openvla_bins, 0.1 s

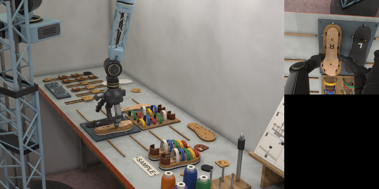R -142 127 2271, -1 93 37, -48 -33 81, 41, tips 0 -34 176, 30 125 157, 0 31 178, -30 125 157. Base. Camera 1020, 1 -93 -36

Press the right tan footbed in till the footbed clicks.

128 129 128 128 128 128 35 128 131 128 128 128 128 128 126 128 128 128 128 128 128 128
